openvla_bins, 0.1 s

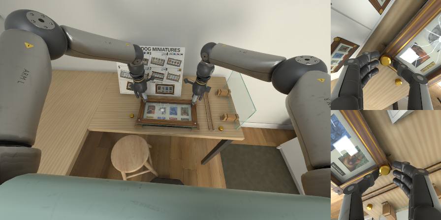R 186 -63 766, 0 56 83, 48 -73 49, 32, tips 0 -26 144, 23 24 146, 0 24 146, -23 23 146. L -142 -78 777, -2 56 83, 53 71 -46, 32, tips 0 26 145, 23 -23 147, 0 -24 146, -23 -24 147. Base. Head 4 54. Camera 646, 0 -58 -82

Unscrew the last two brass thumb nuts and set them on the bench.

128 128 128 128 128 128 66 128 128 128 128 128 128 128 127 128 128 128 128 128 128 128 128 128 128 63 128 127 128 128 129 128 128 128 128 128 128 128 128 128 128 128 128
